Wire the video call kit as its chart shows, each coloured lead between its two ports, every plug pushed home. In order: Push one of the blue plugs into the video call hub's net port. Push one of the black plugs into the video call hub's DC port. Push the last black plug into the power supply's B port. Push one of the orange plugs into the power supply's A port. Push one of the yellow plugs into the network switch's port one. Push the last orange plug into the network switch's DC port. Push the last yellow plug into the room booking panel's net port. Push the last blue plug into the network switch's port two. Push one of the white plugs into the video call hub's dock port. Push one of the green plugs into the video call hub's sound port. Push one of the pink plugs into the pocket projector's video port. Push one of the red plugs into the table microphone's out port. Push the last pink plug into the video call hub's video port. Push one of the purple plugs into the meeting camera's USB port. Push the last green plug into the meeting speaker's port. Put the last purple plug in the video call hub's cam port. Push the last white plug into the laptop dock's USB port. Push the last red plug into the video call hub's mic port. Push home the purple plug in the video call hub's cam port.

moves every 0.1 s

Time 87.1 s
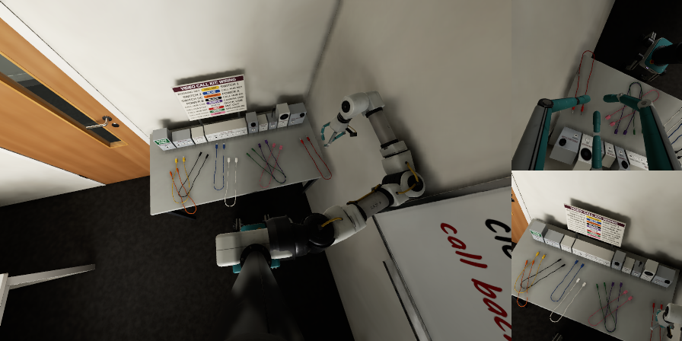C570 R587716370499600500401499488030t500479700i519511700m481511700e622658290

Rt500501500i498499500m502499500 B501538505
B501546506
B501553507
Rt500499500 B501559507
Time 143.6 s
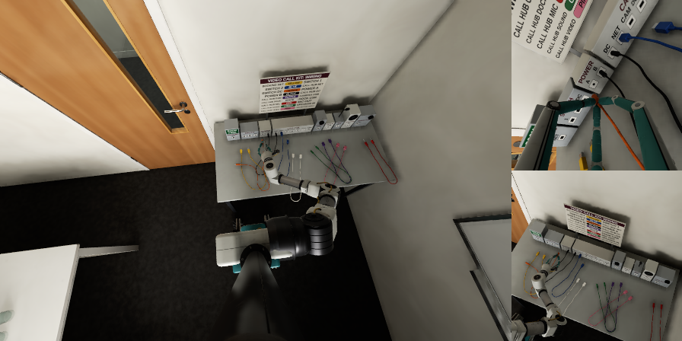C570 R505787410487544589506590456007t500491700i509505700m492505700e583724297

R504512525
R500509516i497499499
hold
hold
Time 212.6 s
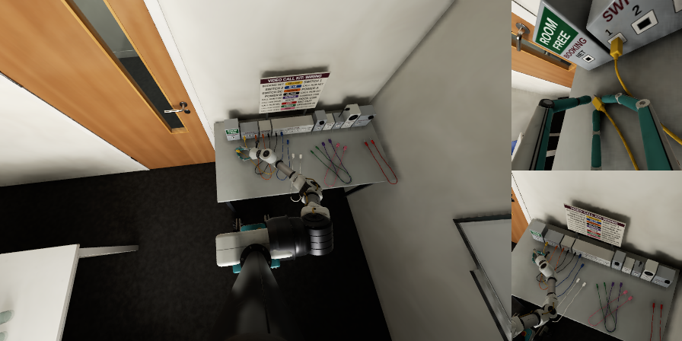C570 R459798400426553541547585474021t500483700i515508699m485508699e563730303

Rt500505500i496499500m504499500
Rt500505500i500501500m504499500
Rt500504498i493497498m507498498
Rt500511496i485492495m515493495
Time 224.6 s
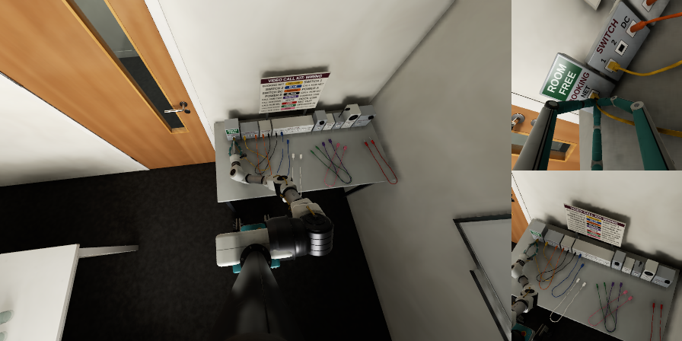C570 R451792415488524596503597476001t500492698i507504698m496503698e529728310

R500497509t500511496i484491493m515490493
R500497510
R500496511i484490493
R500497511t500511496i483490493m516489492
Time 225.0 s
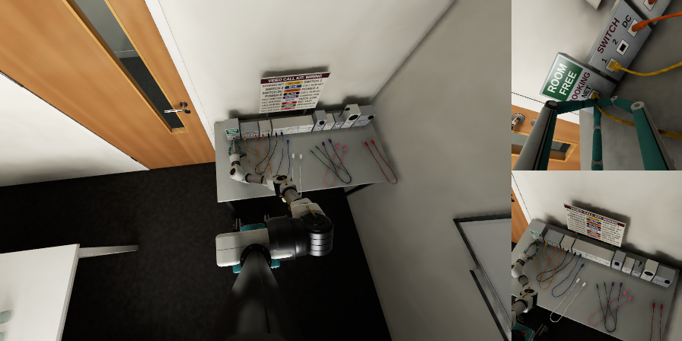C569 R451792416488524596503597476001t500493697i506504698m496504698e528728311

Rt500512496i482489492m518489492
Ri481489492m518488492
Rt500513496i481488492
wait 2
R501497507
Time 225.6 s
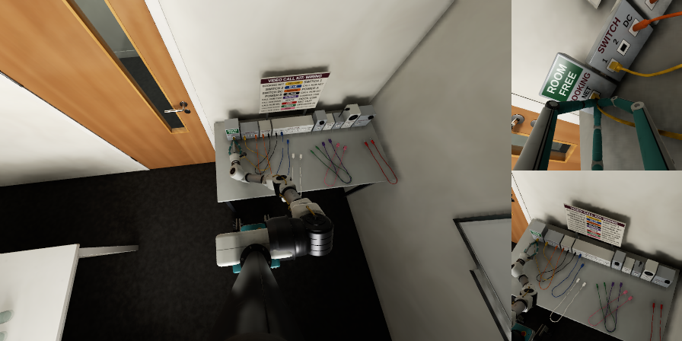C569 R451792416487524596503597476001t500493697i506505698m496504698e527727311

Rt500511496i482489492m517489492
Rt500510496i483489493m516489493
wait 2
R501497504t500508497i486491494m513491494
R501497501t500499500i496496498m503497498
R502497499t500490502i507503501m491503501
R502497498t500487502i511505501m487506501
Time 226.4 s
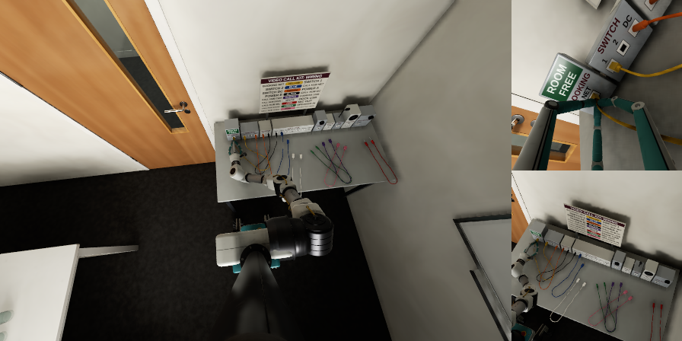C570 R451792416488525596503597476004t500491698i507505698m494505698e528728310

R501495495t500488502i512505502m486506502
R500494490t500495501i507503501m492504501
R501488486i502501500m498501500
R504484484
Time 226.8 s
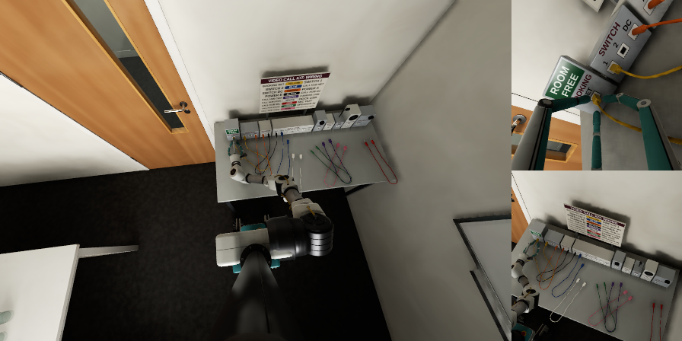C570 R452790413488524596503597476029t500479700i518510700m481511700e531728310

R519486486e533498504
R537491489
R554495491500501500500
R563497491499501500500
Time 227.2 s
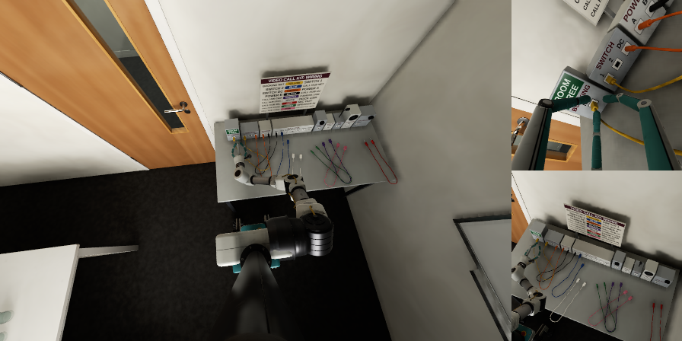C570 R462787410488525596503597475028t500479700i518510699m482510699e545727311

R566496491497502500500
R567496491495503500500e562488495
R567496491492504500500e559485494
R567496491491505499500e557483493
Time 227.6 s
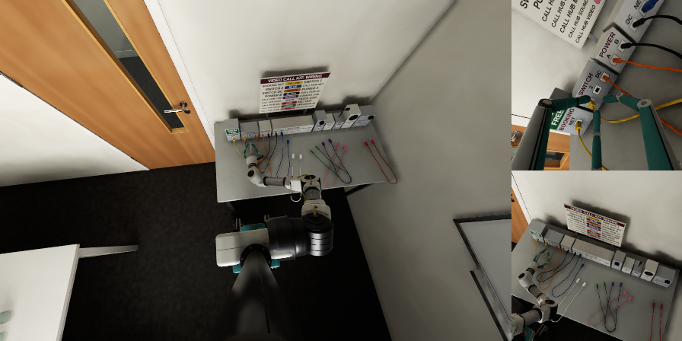C570 R484786407491530595502595470028t500479700i518510699m482510699e566724309

R566496491490506499500e555481491
R566496491489507499500
R566495492489507499500
R567495492490506500500
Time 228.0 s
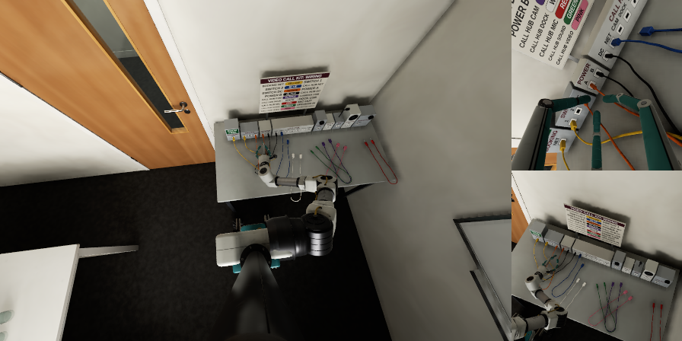C570 R507786404498542591500591458028t500479700i518510699m482510699e583718306

R567495492491505500500
R567496491492505499500
R567496492493504499500e543470484
R565497491495503499500e541469482
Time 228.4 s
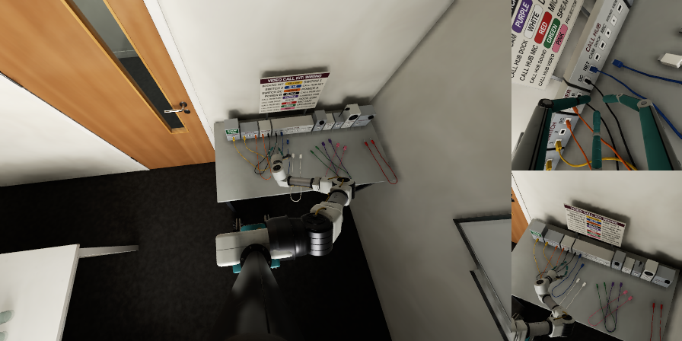C570 R530786401503551586498586449028t500479700i518510699m482510699e599709300

R559497492
R549498493499501500500
R537498494
R526498496
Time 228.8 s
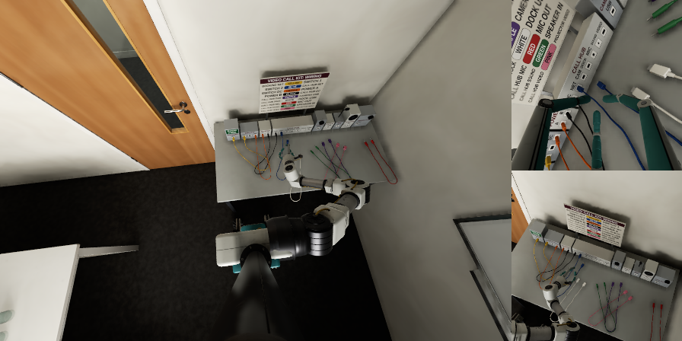C570 R548786399504553585497585447028t500479700i518510699m482510699e608701294

R515499497
hold
hold
hold
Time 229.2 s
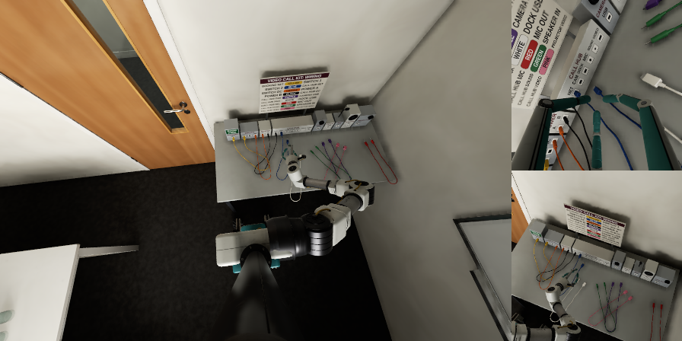C570 R552786398504553585497585447028t500479700i518510699m482510699e610699293

hold
hold
R499498499
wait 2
R500499514
R501502530
R501507547500501500500
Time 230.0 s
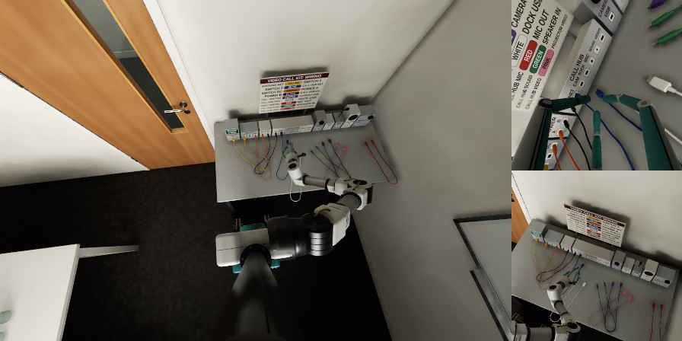C570 R552786404504553585497585447028t500479700i518510699m482510699e609700294

R501513553
R501520544
R501526528
R500525513
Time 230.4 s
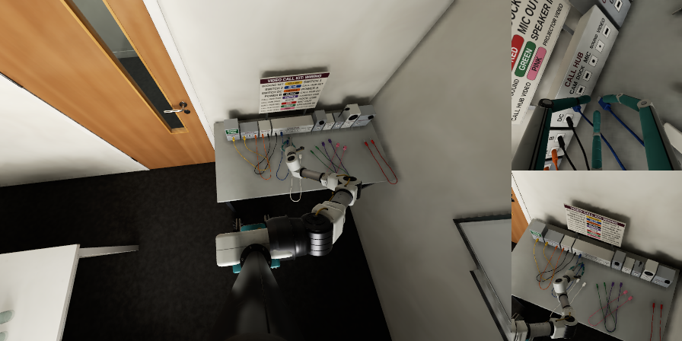C570 R553794418505553585497585447028t500479700i518510699m482510699e601705300

R500520505
R499512502
Rm501500500
R499501499
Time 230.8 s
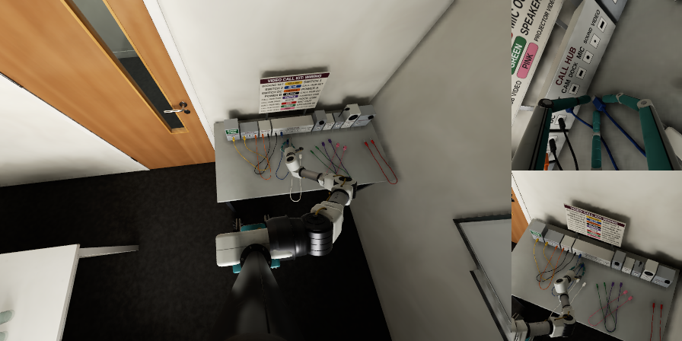C570 R553798419505553585497585447028t500479700i518509699m482509699e597709301

hold
Ri499501501
hold
Rt500506500i496499501m505499501
R499501499i495499500m509496501
R499501500t500506500i495498500m504499500
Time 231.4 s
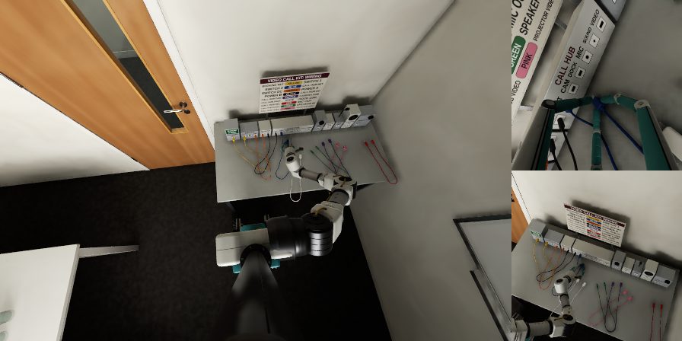C570 R553799419505553585497585447017t500485700i514507700m488506700e597709301

Rt500506500i495498500m505498500
Rt500504499i494499499m506498498
Rt500510496i486494495m515493495
Rt500515494i478490491m523489491
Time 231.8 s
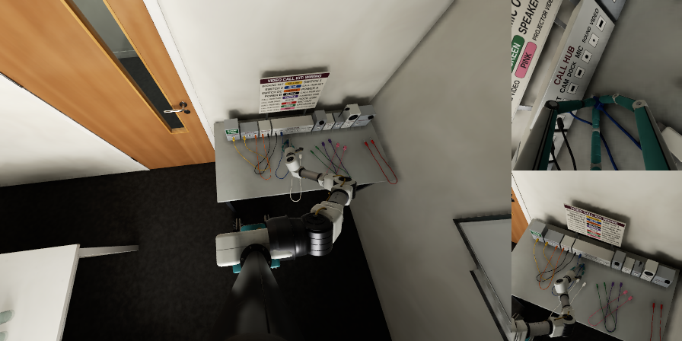C570 R553799419505553585497585447010t500492698i513504700m489504700e597709301

Rt500510496i482493493m518492493
Rt500509497i481492493m520491492
Rm519492492
Ri482493493
Rt500508497m518492493
R499497499
R499493499e503494503
R499487499
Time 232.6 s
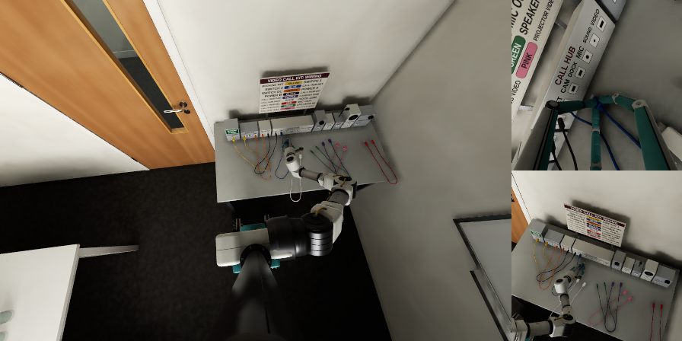C570 R553798419505553585497585447008t500494697i513504699m489504700e597708301

R499481499
R498477499
R492471498
R484468496
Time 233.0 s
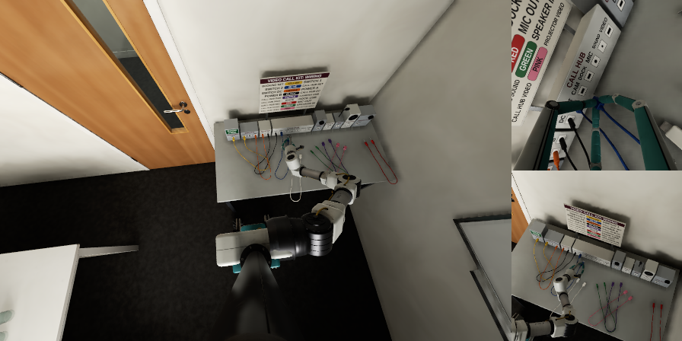C570 R552790419505553585497585447008t500494697i513504699m489504700e600704302

R468470493500499500500
R453475491500497500500
R442484488500496500500
R437491487500495499500
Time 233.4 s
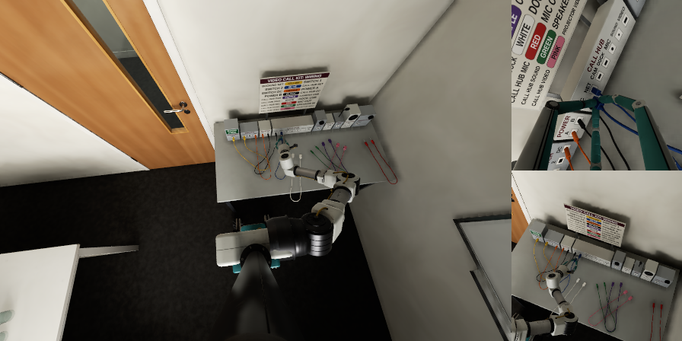C570 R536783416502553585498585447008t500494697i513504699m489504700e599704304

R436497487500494499500
R435499487500493500500e475512514
R436500487500492500500e474511514
R435500487500492500500e472511513
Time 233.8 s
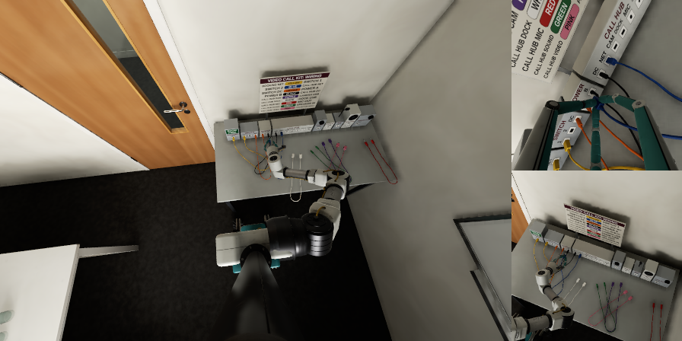C570 R515783412495553585503585447008t500494697i513504699m489504700e590708309

R435501487500493500500e469513512
R435501488500494500500
R436504494
R440507500500498500500
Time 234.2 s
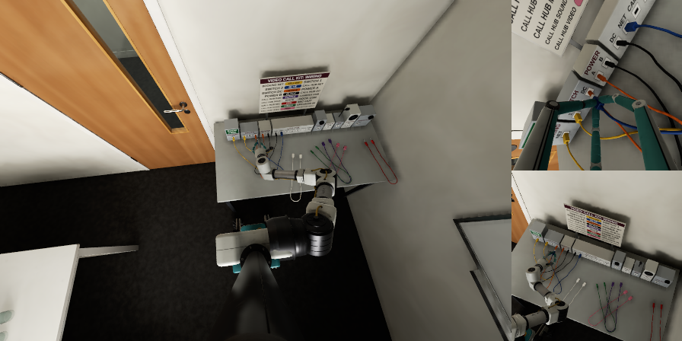C570 R493784409490553584506585447008t500494697i513504699m489504700e579713313

R451512509
R466514516
R481513519
R491510517
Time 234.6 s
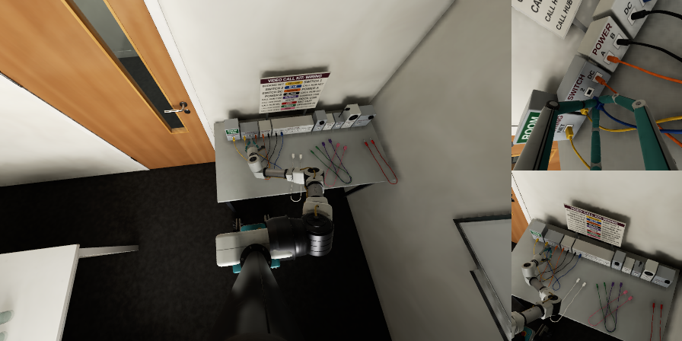C570 R483789414490553584506585447008t500494697i513504699m489504700e566717316

R496506510
hold
hold
R500499500
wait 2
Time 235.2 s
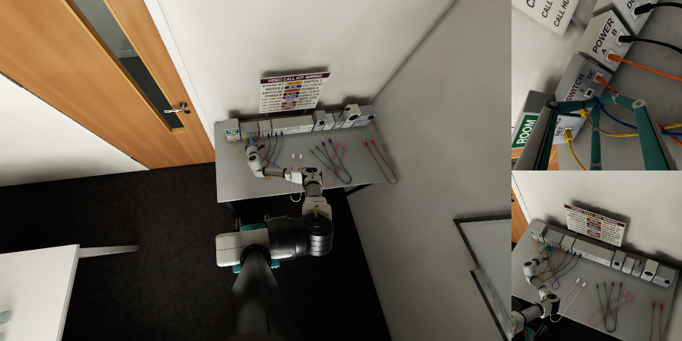C570 R482791417490553584506585447008t500494697i513504699m489504700e563718317

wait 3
R498498502500500498500
R497497504499500497500
R496497506499500497500
R497498506
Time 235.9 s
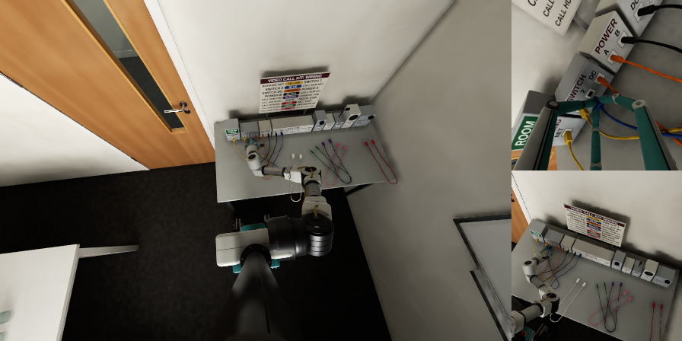C570 R482790418491554584508584446008t500494697i513504699m489504700e562717318

R498499506
R498499506
R498498507
R498498507
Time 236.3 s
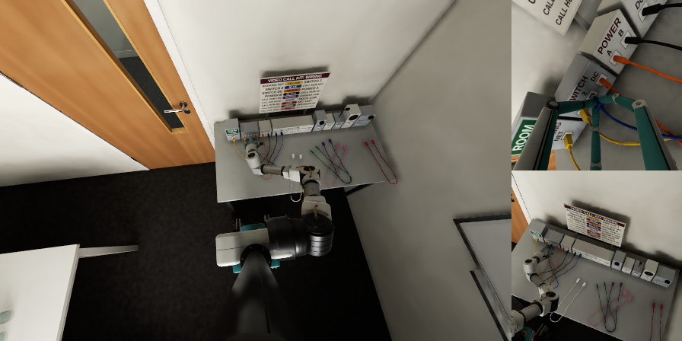C570 R481790420491554583509584446008t500494697i513504699m489504700e560717319

hold
hold
hold
R500499503
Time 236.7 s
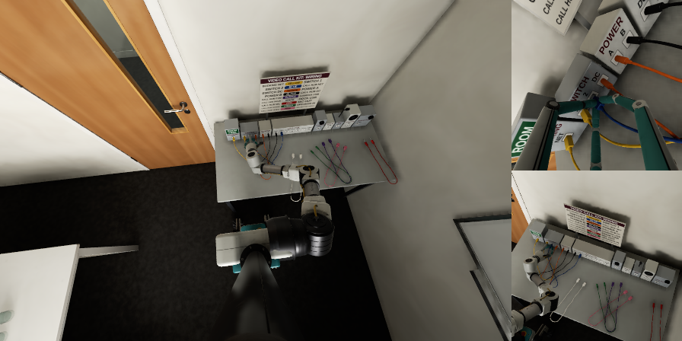C570 R481790421491555583509584446008t500494697i512505699m489504700e559716319

R500499505
R500499507
R500498507t500507498i482491493m519491493
hold
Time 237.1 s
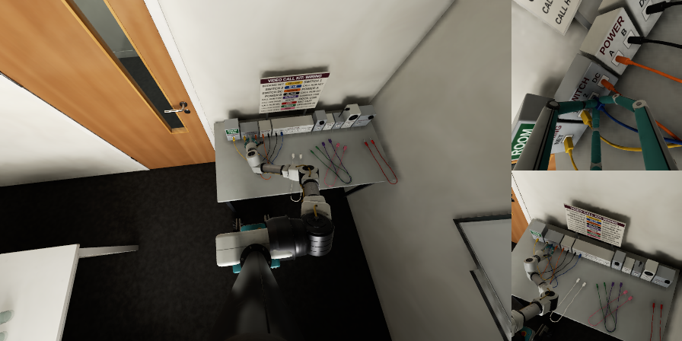C570 R481791423491555583509584446008t500495697i513505699m489504700e559716320

R500498504
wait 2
R500498502t500503499i491495497m509495497
R500498500t500499500i500500501m500500501
Ri501500500m499500500
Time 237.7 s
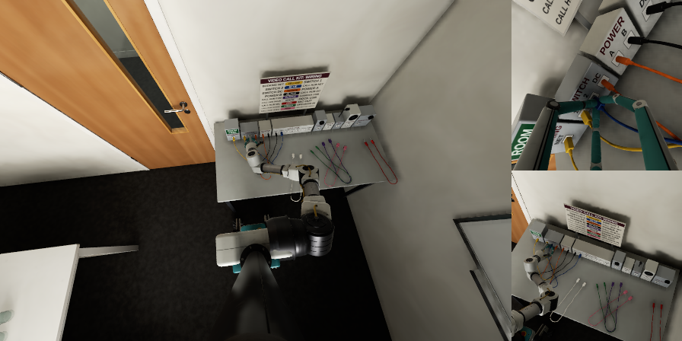C570 R481791423491555583509584446009t500494697i513505700m488505700e559716320

Rt500498500i501501500m499501500
Rt500497500i501501499m499501499
R500499499501501500500t500497500i502501499m498501499
R500501495506500501500t500492501i505504499m495504499
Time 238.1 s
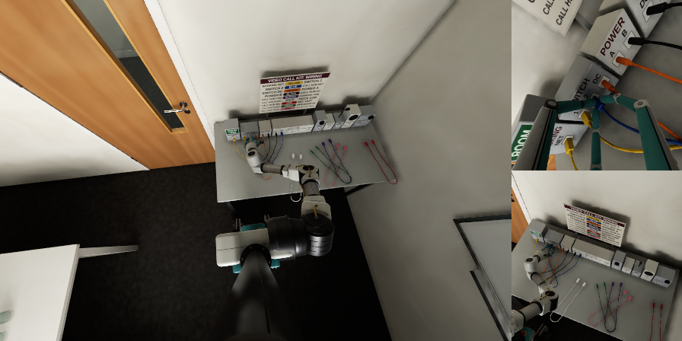C570 R481790423491554583509584446013t500492697i515506700m486506700e559716319

R501504491512500502500t500492502i504504500m496504500
R502507488517499503500t500493502m498503500
R501508487519499504500t500496501i501503500
R501509487519499504500i500503501m500502500
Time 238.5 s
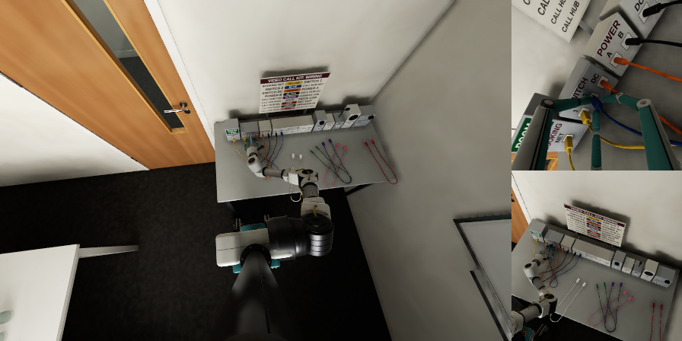C570 R482791421490540591506591460024t500483699i518509699m483509699e559721315

R500508487518499504500
R500506490513499503500i500502501
R499503493
Ri499501500
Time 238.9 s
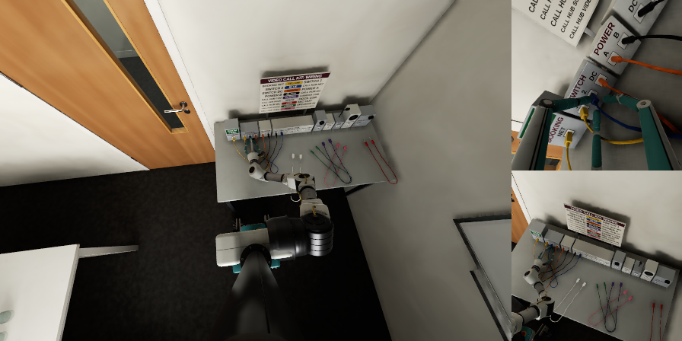C570 R482793418488525596503597475026t500482699i517511700m484509699e556726311

hold
Ri499499500
hold
Rt500504500i496496499m505498500
Rt500510500i491494500m509495500
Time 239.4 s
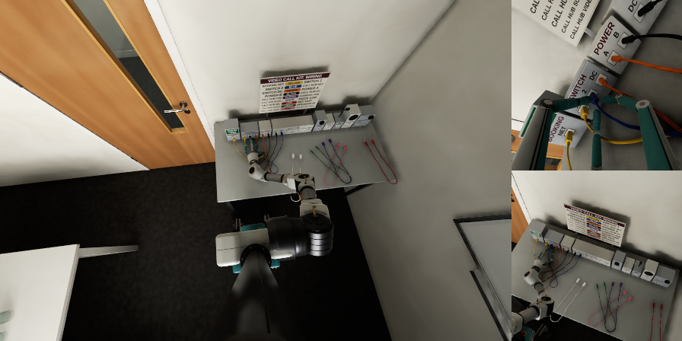C570 R482793418488524596503597476020t500484699i514509699m486508699e556726311

Rt500506498i491494497m508495497
Rt500500501i500499500m500499500
Rt500502501i499499501m501499501
Rt500507498i491495497m509495497
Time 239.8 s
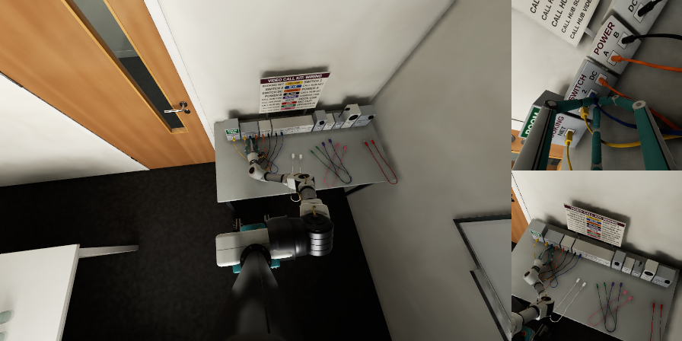C570 R482793418488524596503597476011t500487700i510506699m490506699e556726311

Rt500519492i476486489m524487489
Rt500525488i468482482m531482483
Rt500521492i473485487m525486488
Rt500519493i475486488m524487489
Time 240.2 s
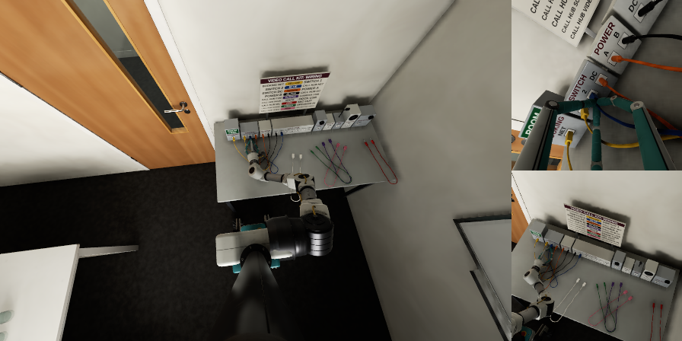C570 R482793418488524596503597476001t500493697i507503698m495503698e556726311

Rt500518493m523487489
Rt500516494i476487489m521488490
Rt500514495i478488490m519489491
Ri479489491m518490492
Rt500513496i480490491m517491492
Rt500512496i481490492m516491493
Rt500511496i482490492m515491493
Rt500510497i483491493m513492494
R499498500t500509497i485492494m512493494
R499496502m512493495
R499495504t500508497i486493494m511494495
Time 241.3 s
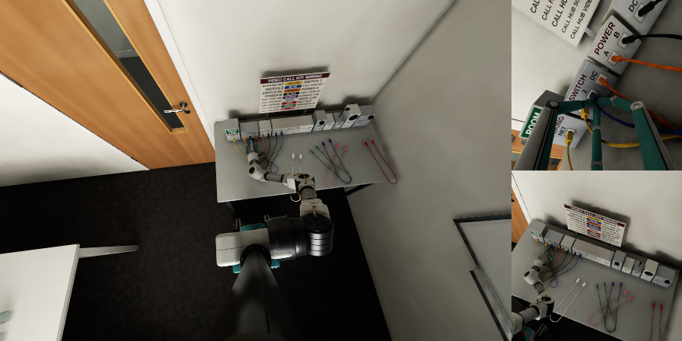C570 R482793418488524596503597476002t500493698i507504699m495503698e556726311

R499495506
R499496507i487493495m510494496
R499496509
R499496510t500508498i485491494m512492495
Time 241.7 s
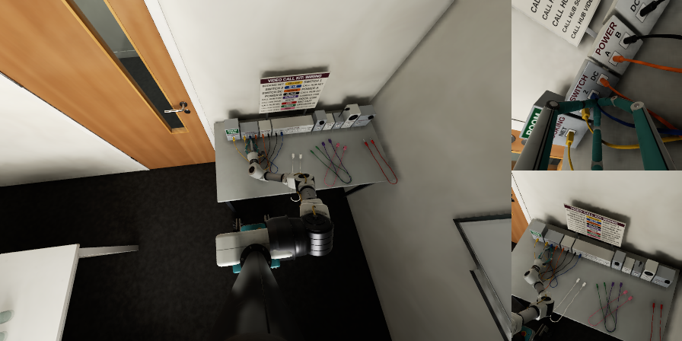C570 R482792419488525596503597476002t500494697i507505699m495504698e555725312

R500496511t500509497m513491494e496495507
R500496511i484490493
R500497509
hold
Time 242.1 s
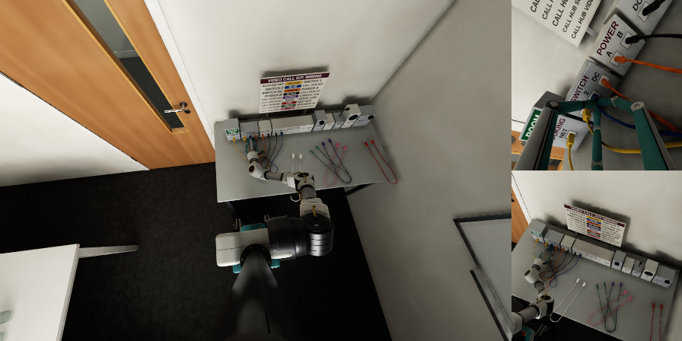C569 R482792420488525596503597476001t500494697i507505699m495504698e555724313

hold
hold
Rt500509497m514491493
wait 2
R501497504t500507498i486491494m512492495
R501497501t500499500i496496497m503497498
R501497499t500489502i506502500m492503501
R502497497t500486502i510505501m488505501
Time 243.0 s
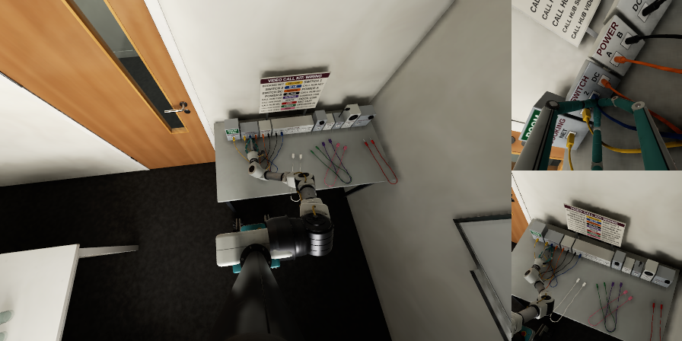C570 R482792420488525596503597476005t500491698i507505698m493505698e556724312

R501496494t500487502i512505502m488506502
R501494490t500495501i507504501m493504501
R500488487
R501482483i501501500
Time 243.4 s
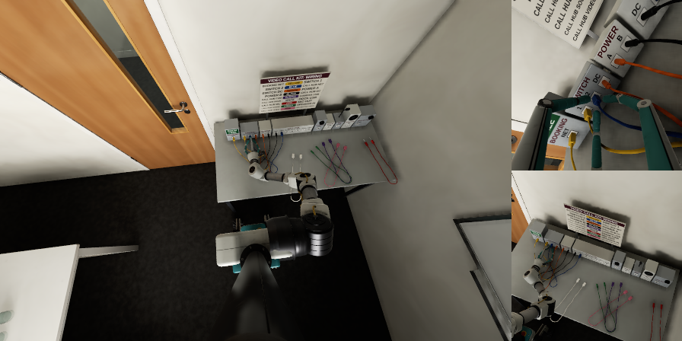C570 R483790417488524596503597476028t500480700i518510699m482510700e558724312

R502475475m501500500
R503471467i500499500
R504470465
R504473467
